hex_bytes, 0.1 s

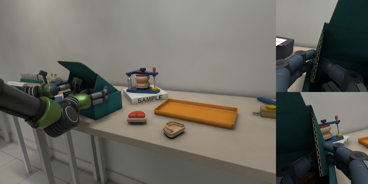R -151 186 667, 59 -4 81, 80 12 -58, 0, tips 0 -5 142, 12 9 147, -12 12 145. L -298 174 772, 68 -4 73, 73 -12 -68, 0, tips 0 -3 142, 12 -18 147, -12 -22 146. Base. Camera 287, -2 29 96, 100 6 0

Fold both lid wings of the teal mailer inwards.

800800800800800800FFF8008008008007F27FB800800800800800800800800800F818008128018007ED8018007F1801800800800
